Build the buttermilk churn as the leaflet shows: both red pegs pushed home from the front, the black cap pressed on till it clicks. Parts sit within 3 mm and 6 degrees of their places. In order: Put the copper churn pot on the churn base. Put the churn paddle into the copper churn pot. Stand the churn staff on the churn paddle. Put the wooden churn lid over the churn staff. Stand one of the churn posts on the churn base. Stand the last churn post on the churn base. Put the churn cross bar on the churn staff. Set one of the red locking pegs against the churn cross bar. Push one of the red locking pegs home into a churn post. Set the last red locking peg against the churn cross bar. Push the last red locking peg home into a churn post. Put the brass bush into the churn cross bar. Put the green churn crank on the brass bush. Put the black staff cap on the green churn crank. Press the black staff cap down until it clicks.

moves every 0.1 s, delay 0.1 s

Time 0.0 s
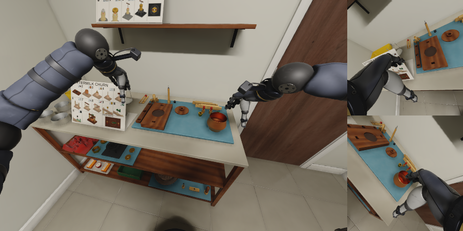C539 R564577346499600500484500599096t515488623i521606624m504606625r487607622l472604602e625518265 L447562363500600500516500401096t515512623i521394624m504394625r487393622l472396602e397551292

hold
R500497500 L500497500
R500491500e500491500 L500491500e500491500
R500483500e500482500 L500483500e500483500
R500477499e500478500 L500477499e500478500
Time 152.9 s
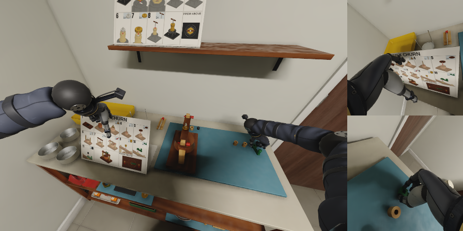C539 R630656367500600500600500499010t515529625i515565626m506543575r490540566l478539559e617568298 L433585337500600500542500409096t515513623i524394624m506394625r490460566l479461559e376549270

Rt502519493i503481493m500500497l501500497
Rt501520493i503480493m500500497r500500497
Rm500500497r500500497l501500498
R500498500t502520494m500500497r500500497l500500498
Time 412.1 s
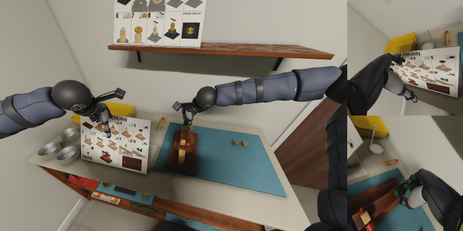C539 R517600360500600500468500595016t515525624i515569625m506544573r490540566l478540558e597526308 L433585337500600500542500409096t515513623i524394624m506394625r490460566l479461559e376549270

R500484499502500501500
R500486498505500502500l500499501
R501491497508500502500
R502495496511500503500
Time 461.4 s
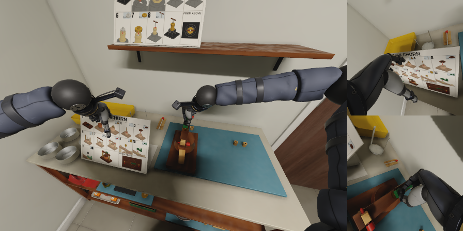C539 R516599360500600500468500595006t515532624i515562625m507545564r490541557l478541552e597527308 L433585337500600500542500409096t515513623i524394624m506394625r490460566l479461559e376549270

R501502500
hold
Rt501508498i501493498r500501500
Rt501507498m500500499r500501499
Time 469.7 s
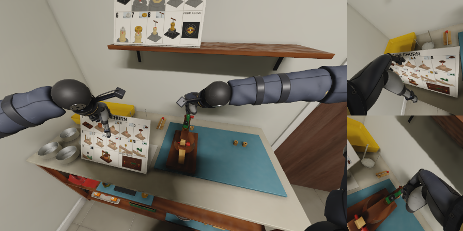C539 R517583358493597521469478592000t521544581i517549625m507544575r490540566l477539560e604524302 L433584337500600500542500409096t515513623i524394624m506394625r490460566l479461559e376549270

Rt495458540i498543500l501500499
Rt496448524i500541496
Rt498464506
Rt499483498l501500500
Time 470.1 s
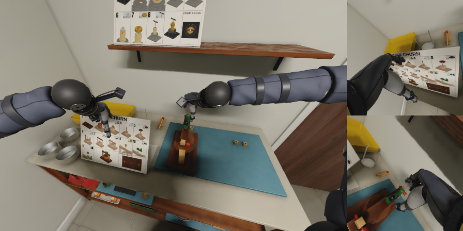C539 R517584358493597521469478592056t516499626i515596627m507544575r490540566l478539559e604524302 L433584337500600500542500409096t515513623i524394624m506394625r490460566l479461559e376549270

Rt499494498
hold
Rt500506501i500496501
Rt500516501i499488501
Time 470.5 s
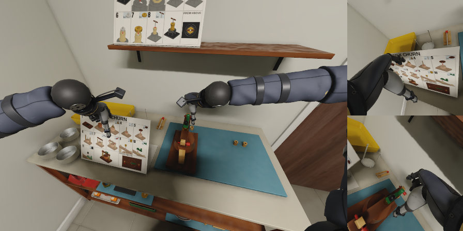C539 R517584358493597521469478592070t515489623i515603625m507544575r490540566l479539559e604524302 L433584337500600500542500409096t515513623i524394624m506394625r490460566l479461559e376549270

Rt500515501i499488500
Rt500511500i500492499
Rt500512500i500492499
Rt500513500i500488500
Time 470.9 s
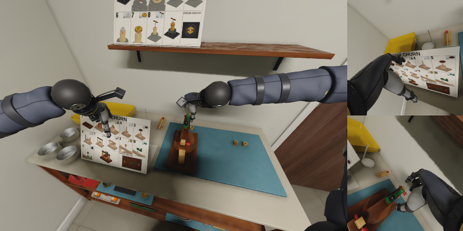C539 R517584358493597521469478592047t515505624i515590625m507544575r490540566l479539559e604524302 L433584337500600500542500409096t515513623i524394624m506394625r490460566l479461559e376549270

Rt500511500i500488500
Rt500510500i500488500
Rt500508500i500490500
Rt500503500i500495500
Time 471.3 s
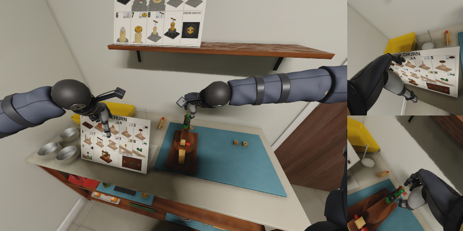C539 R517584358493597521469478592024t515520625i515574625m507544575r490540566l479539559e604524302 L433584337500600500542500409096t515513623i524394624m506394625r490460566l479461559e376549270

Rt500503500i500496500
Rt501503499i501495499m500500499
Rt501511497i502488497m500500497r500500497l500501498
Rt500503499i500497499m500499500r500500499l500501500
Rt500507499i500494499m500500498r500500498l500500499
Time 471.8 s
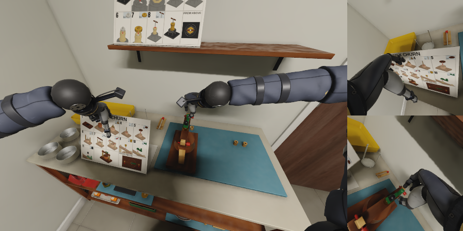C539 R517584358493597521469478592015t515525624i516567625m507544574r490540566l479539559e604524302 L433584337500600500542500409096t515513623i524394624m506394625r490460566l479461559e376549270

Rt500495502i499507502m500500502r500500502l500500501
hold
hold
hold
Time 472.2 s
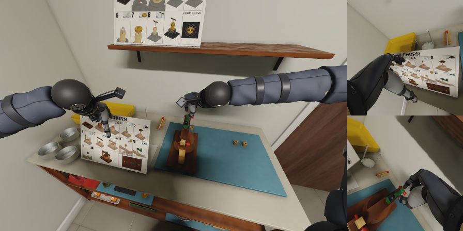C539 R517584358493597521469478592011t515528624i516565625m507544573r490540565l478539559e604524302 L433584337500600500542500409096t515513623i524394624m506394625r490460566l479461559e376549270

hold
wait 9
R500501500498500499500
R499502501497500499500
R499503501497500499500
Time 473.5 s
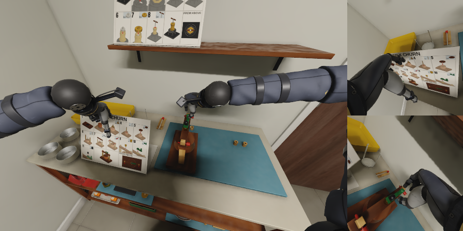C539 R517584358494598520469479593016t515525625i515569625m507544575r490540566l478540559e604524302 L433584337500600500542500409096t515513623i524394624m506394625r490460566l479461559e376549270

R499503501496500499500e496495501
R500502501496500499500
R500502501497500499500
R500503501497500499500
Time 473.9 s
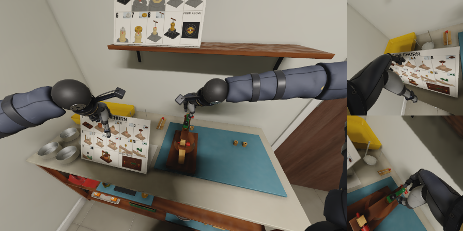C539 R517585359495599515469484594016t515525625i515569625m507544575r490540566l478540559e602523303 L433584337500600500542500409096t515513623i524394624m506394625r490460566l479461559e376549269

R500503501496500499500
R500503501496500498500
R499503501497500498500
R499502501497500499500
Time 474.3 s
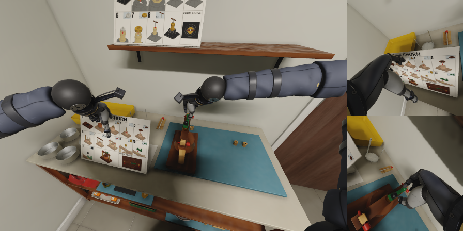C539 R517586359497600509468490594016t515525625i515569625m507544575r490540566l478540559e600523304 L433585337500600500542500409096t515513623i524394624m506394625r490460566l479461559e376549269

R499502501496500499500
R500502501496500499500
R500503501497500499500
R500503501497500499500
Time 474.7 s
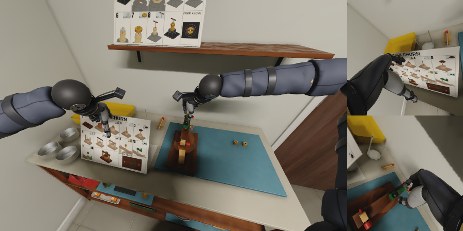C539 R516587359499600504468496595016t515525625i515569625m507544575r490540566l478540559e599522305 L433584337500600500542500409096t515513623i524394624m506394625r490460566l479461559e376549270

R500504501497500499500
R499508501
R500513500
R500515500
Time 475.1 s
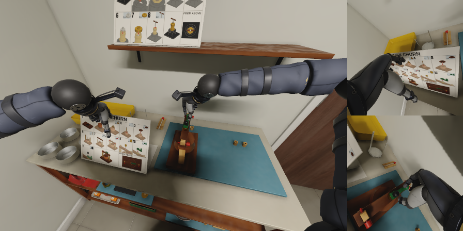C539 R516590360500600500468500595016t515525625i515569625m507544575r490540566l478540559e598523306 L433584337500600500542500409096t515513623i524394624m506394625r490460566l479461559e376549270

R500515500e498503503
R500514499
R500512499
R500508500
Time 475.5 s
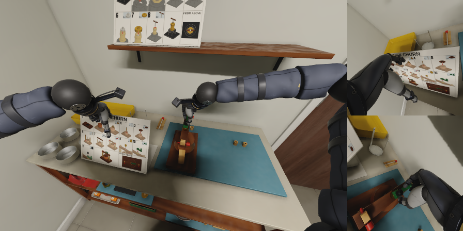C539 R516596359500600500468500595016t515525625i515569625m507544575r490540566l478540559e597525308 L433584337500600500542500409096t515513623i524394624m506394625r490460566l479461559e376549269

hold
hold
hold
Rt500507500i500495500
hold
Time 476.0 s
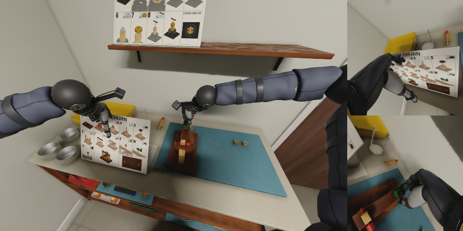C539 R516598360500600500468500595016t515525625i515569625m507544575r490540566l478540559e597526308 L433584337500600500542500409096t515513623i524394624m506394625r490460566l479461559e376549270

Rt500506500i500495500
Rt499506500i500495500
Rt499503500i500495500
Rt500504499i500496499m500500499
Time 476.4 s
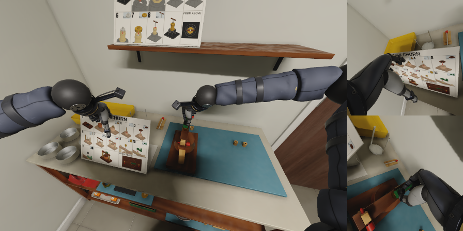C539 R516598360500600500468500595007t515532625i515564626m507544575r490540566l478540559e597526308 L433584337500600500542500409096t515513623i524394624m506394625r490460566l479461559e376549270

Rt501510496i501490496m500500497r500500498l501500498
Rt502517494i502485494r500500497
Rt502518493i503484494m500500497r500500497l501500497
Rt502512496i502490497m500500497r500500497
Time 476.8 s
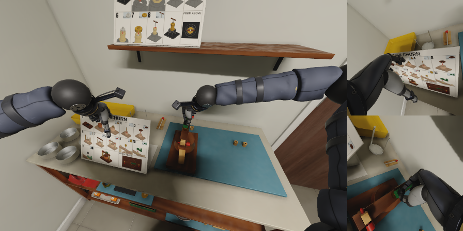C539 R516598360500600500468500595005t515533624i515562625m507544572r490540565l479540558e597526308 L433584337500600500542500409096t515513623i524394624m506394625r490460566l479461559e376549269

Rt501507498i501494498m500500497r500500497l501500498
Rm500500497r500500497l500500498
Rm500500497r500500497l500500498
Rm500500497r500500497l500500498
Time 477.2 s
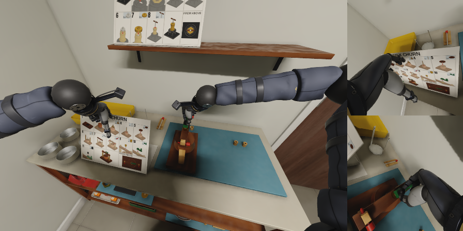C539 R516598360500600500468500595005t515533624i515563625m507544568r490540561l479540555e597526308 L433584337500600500542500409096t515513623i524394624m506394625r490460566l479461559e376549270

hold
Rm500500497r500501498l500501498
hold
hold
R501500499r499502499l500501499
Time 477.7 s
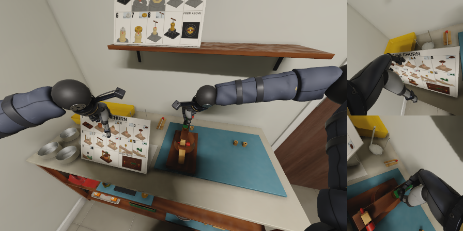C539 R516598360500600500468500595005t515533624i515563625m507544564r490541558l479540552e597526308 L433584337500600500542500409096t515513623i524394624m506394625r490460566l479461559e376549270

R501501499
R501501499501500501500
R501501499
hold
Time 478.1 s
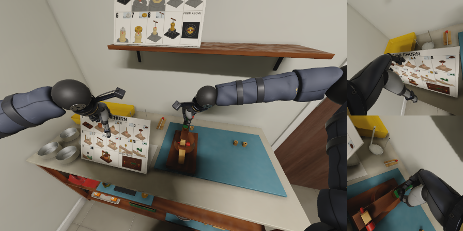C539 R516599359500600501468499595005t515533624i515563625m507544564r490542557l478541551e597526308 L433584337500600500542500409096t515513623i524394624m506394625r490460566l479461559e376549269

R500501499
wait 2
Rt501505499i500495499
Rt500501500i500499500
Rt500499500i500501500
Rt500498500i500502500
Rt500497500i500503500
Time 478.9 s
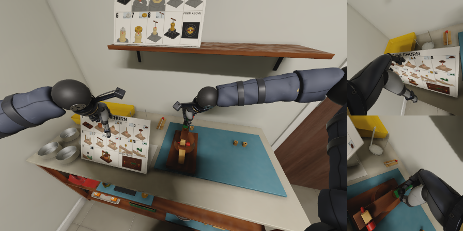C539 R517599359499600501468499595007t515532624i515564625m507544564r490542557l478541551e598527308 L433584337500600500542500409096t515513623i524394624m506394625r490460566l479461559e376549270

Rt500496500i500504500
Rt500495500i500502500m500500503r500500502l500499501
Ri500501500m500500506l501497503
Rt500497500i500501500m499500506r500498506l501498505
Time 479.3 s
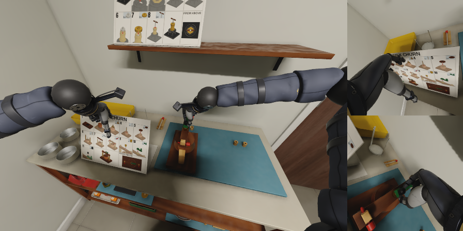C539 R517599359499600501468499595013t515528624i515567625m507544565r490542557l478541551e598527308 L433584337500600500542500409096t515513623i524394624m506394625r490460566l479461559e376549269

Rm499500506r500500504l500499503
Rm500499504r500501504l500500502
Rm500500503r500500502l500500502
Rm500500502r500500502
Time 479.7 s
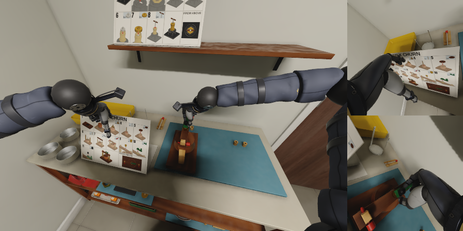C539 R517599359499600501468499595016t515525624i515569625m506543573r490542563l478539556e598527308 L433584337500600500542500409096t515513623i524394624m506394625r490460566l479461559e376549269

Rl501500502
R500498500r500499501l501500502
R500491500r500499501
R500485500501500500500
R501486499505500501500r500499501
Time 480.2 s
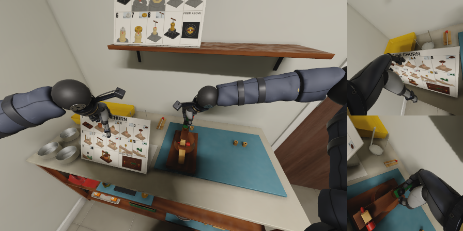C539 R517597359499600501468499595016t515525624i515569625m506543574r490541565l479539559e598526308 L433585337500600500542500409096t515513623i524394624m506394625r490460566l479461559e376549269

R501491497508500502500
R501494497510500503500
R501496497510500504500e508502495
R501497498508500503500
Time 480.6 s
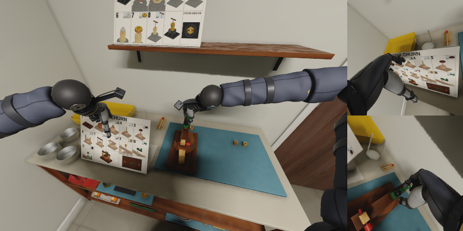C539 R517593359497599512468488594016t515525624i515569625m506543574r490540566l479539559e601526306 L433584337500600500542500409096t515513623i524394624m506394625r490460566l479461559e376549270

R501498498506500502500
hold
R500500500501500500500
hold
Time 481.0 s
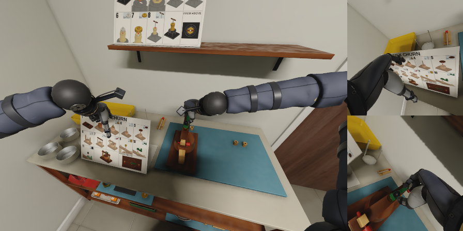C539 R517592358493598521469478593016t515525624i515569625m506543574r490540566l479539559e603527304 L433585337500600500542500409096t515513623i524394624m506394625r490460566l479461559e376549270

hold
Rt501500500i500501500
Rt518508500i500512501m500498506r500500502
Rt541526491i499541495m498514535r500501521l500499507
Rt549545476i506560483m496560551r496532550l495510532
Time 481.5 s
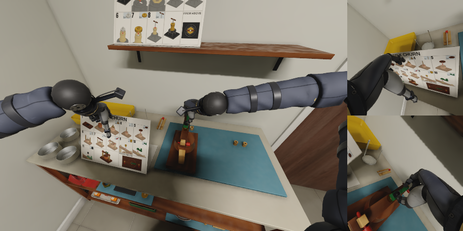C539 R517592358493598521469478592016t526529625i515577626m506542579r490540568l479539560e603527304 L433585337500600500542500409096t515513623i524394624m506394625r490460566l479461559e376549270

Rt533557461i511557473m498603523r493584542l486546544
Rt504555457i509532478m500590494r493600507l480575523
Rt487537471i506513488m502547480r497566485l483568496
Rt491514489i502503497l492536484
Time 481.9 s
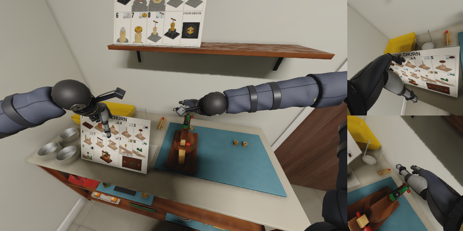C539 R517592358493598521469478593032t568594579i524640601m504643612r483629611l461597603e603527304 L433585337500600500542500409096t515513623i524394624m506394625r490460566l479461559e376549269

Rt495499503i498488511m500492506r500501500l501510493
Rt496485511i491458527m499451518r501474514l503495503
Rt487472513i492427526m500409497r505424508l509457513
Rt476460507i495428513m502413465r507408470l515427491
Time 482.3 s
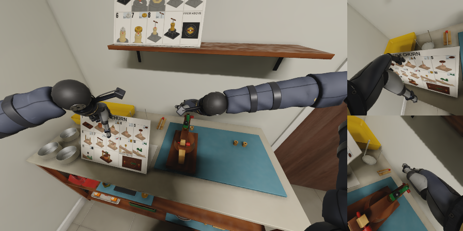C539 R517592358493598521469478593006t556593584i519615620m503614624r483621615l461612595e603527304 L433585337500600500542500409096t515513623i524394624m506394625r490460566l479461559e376549269

Rt470458496i500448500m503450451r505437450l515436467
Ri500475496r503478460l517470461
Rt486483495r501497486l506495477
Rt495495498m500500496r500499494l501500491
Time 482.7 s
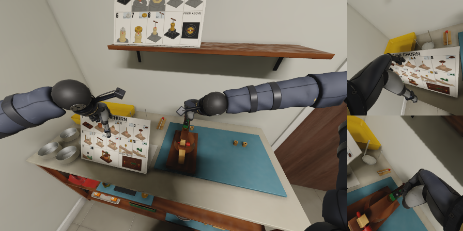C539 R517592358493598521469478593000t529550584i517552626m506544578r490541573l477540570e603527304 L433585337500600500542500409096t515513623i524394624m506394625r490460566l479461559e376549270

Rt498498499l501500495
R500502500t499499499i500499500l500499497
R500505500l500499499
R500507500t499500499
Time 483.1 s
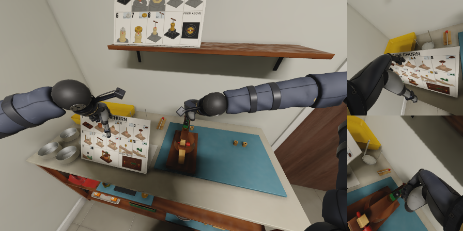C539 R517593358493598521469478593000t523544581i517548625m506544575r490540567l478539560e603527305 L433585337500600500542500409096t515513623i524394624m506394625r490460566l479461559e376549270

R500507500t499500499
R500507500
R500507500t499500500
R500507499
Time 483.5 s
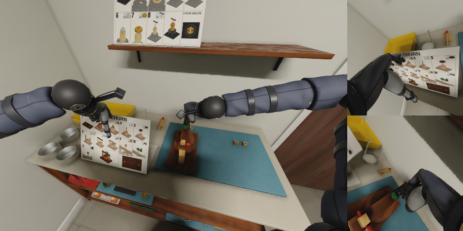C539 R517596359493598521469478592000t522544580i517548625m506544575r490540567l478539560e603529305 L433585337500600500542500409096t515513623i524394624m506394625r490460566l479461559e376549269

R500509499
R501512499
R502515500
hold
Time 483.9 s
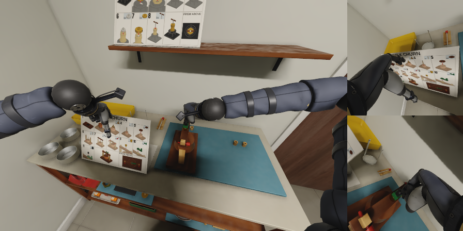C539 R517596359493597523469476592000t521544580i517549625m506544575r490540567l478539560e603530307 L433585337500600500542500409096t515513623i524394624m506394625r490460566l479461559e376549270

R502514500
Ri500499500
Ri500498499
hold
Ri500499500
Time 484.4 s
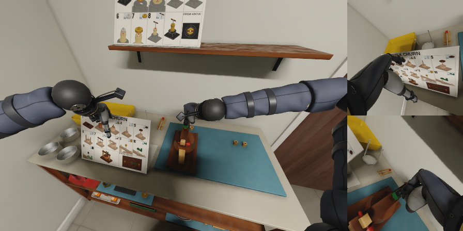C539 R517596359492597523469476592000t521544580i517549625m506544575r490540567l478539560e603531307 L433585337500600500542500409096t515513623i524394624m506394625r490460566l479461559e376549270

Ri500499500
R502510500
R502505500i500501500
R502500500i500501500e499493498
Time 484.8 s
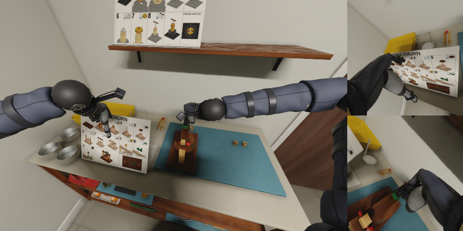C539 R517596359492597523469476592000t521544580i517547624m506544575r490540567l478539560e603530307 L433584337500600500542500409096t515513623i524394624m506394625r490460566l479461559e376549270

R501495500i500501500
R500490500i500499500
R500487500i500498500
R500490500i500499500
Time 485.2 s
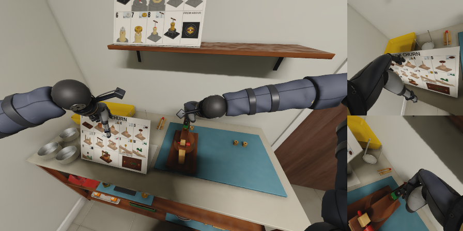C539 R517594358493598521469478593000t521544581i517548624m506544575r490540567l478539560e603528305 L433585337500600500542500409096t515513623i524394624m506394625r490460566l479461559e376549269

Ri500501500
hold
hold
R500492500i500502501
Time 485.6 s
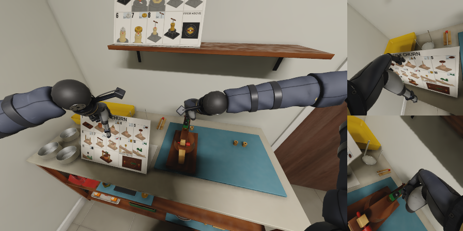C539 R517591358493598521469478592000t521544580i518546624m506544575r490540567l478539560e603527304 L433584337500600500542500409096t515513623i524394624m506394625r490460566l479461559e376549270

R500484499i500502501
R500482499
R500485500
R500491501
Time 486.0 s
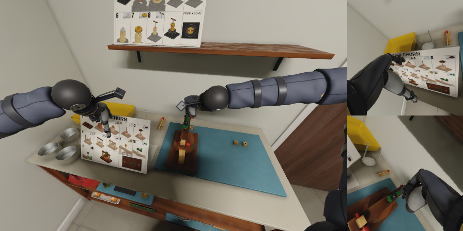C539 R517586358493598521469478593000t521544581i518548625m506544575r490540567l478539560e604525303 L433585337500600500542500409096t515513623i524394624m506394625r490460566l479461559e376549270

hold
R500500500
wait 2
Rt500500508i499509503
Rt498492529i497528504
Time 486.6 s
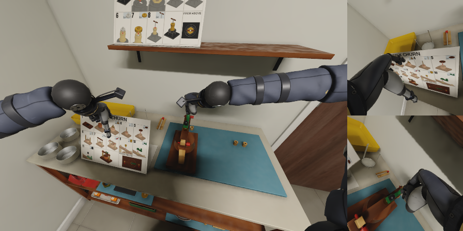C539 R517584358493598521469478593000t521544581i518548625m506544575r490540567l478539560e604524302 L433585337500600500542500409096t515513623i524394624m506394625r490460566l479461559e376549270

Rt495468542i497545502
Rt495449533i499545498l501500500
Rt497455514i500534495
Rt499473500
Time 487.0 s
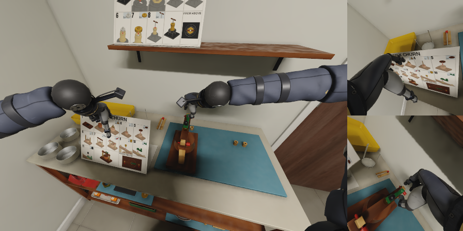C539 R517584358493598521469478593035t517516624i515589628m506544575r490540567l478539560e604524302 L433585337500600500542500409096t515513623i524394624m506394625r490460566l479461559e376549269

Rt499489498
hold
hold
Rt500512501i500492501
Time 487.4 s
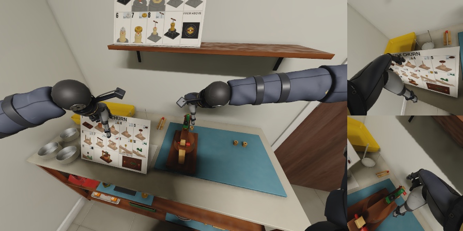C539 R517584358493598521469478593070t515489623i515605624m506544575r490540567l479539560e604524302 L433585337500600500542500409096t515513623i524394624m506394625r490460566l479461559e376549270

Rt500516501i500488501
Rt500514501i500488501
Rt500512500i500493499
Rt500513500i500491499
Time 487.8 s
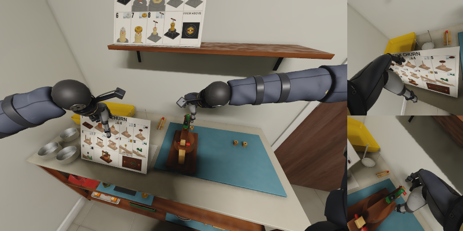C539 R517584358493598521469478593050t515503624i515592626m506544575r490540567l479539560e604524302 L433585337500600500542500409096t515513623i524394624m506394625r490460566l479461559e376549270

Rt500513500i500490500
Rt500511500i500489500
Rt500509500i500488500
Rt500507500i500488500
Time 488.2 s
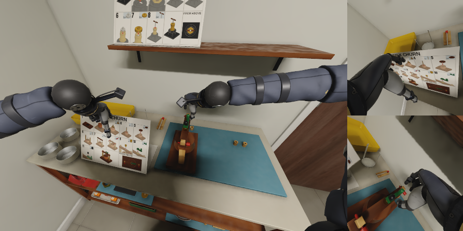C539 R517584358493598521469478593030t515517625i515581626m506544575r490540567l479539560e604524302 L433585337500600500542500409096t515513623i524394624m506394625r490460566l479461559e376549270

Rt500506499i500492499m500500499r500501499l500501499
Rt500500499i500497500m500500499l500501500
Rt501506499i501492499
Rt501516496i502482495m500500497r500500497l501500498
